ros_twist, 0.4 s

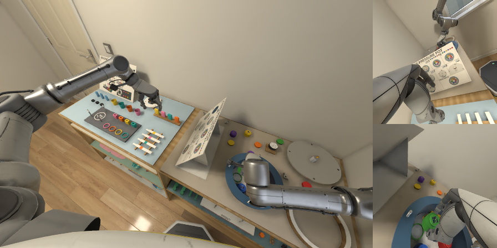R 448 -226 977, 0 0 -100, 89 -46 0, 23, tips 14 22 134, 16 73 135, 7 48 68, -11 46 60. L 620 257 1154, 0 0 -100, -1 100 0, 42, tips 12 -11 134, 16 -91 135, 6 -47 80, -11 -43 71. Base. Camera 133 12 1629, 65 9 -76, 14 -99 0

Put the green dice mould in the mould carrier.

right_twist: {linear: {x: 0.001, y: -0.002, z: -0.083}, angular: {x: 0.00, y: 0.00, z: 0.00}}
right_gripper: {position: 0.008}
right_thumb: {thumb_x: 0.000, thumb_y: 0.000, thumb_z: 0.000}
right_index: {index_x: 0.000, index_y: 0.000, index_z: 0.000}
right_middle: {middle_x: 0.000, middle_y: 0.000, middle_z: 0.000}
right_ring: {ring_x: 0.000, ring_y: 0.000, ring_z: 0.000}
left_twist: {linear: {x: 0.000, y: 0.000, z: 0.000}, angular: {x: 0.00, y: 0.00, z: 0.00}}
left_gripper: {position: 0.042}
left_thumb: {thumb_x: 0.000, thumb_y: 0.000, thumb_z: 0.000}
left_index: {index_x: 0.000, index_y: 0.000, index_z: 0.000}
left_middle: {middle_x: 0.000, middle_y: 0.000, middle_z: 0.000}
left_ring: {ring_x: 0.000, ring_y: 0.000, ring_z: 0.000}
cmd_vel: {linear: {x: 0.000, y: 0.000}, angular: {z: 0.000}}
